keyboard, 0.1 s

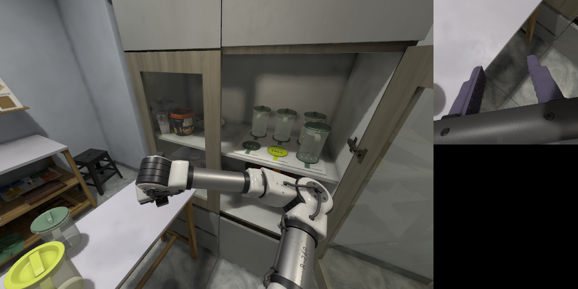R -184 403 380, -23 83 51, 91 0 42, 52. Base. Head 14 29. Camera 1472, 0 48 88, 100 0 0

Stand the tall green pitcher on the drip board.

> a19 f4 s15 q2
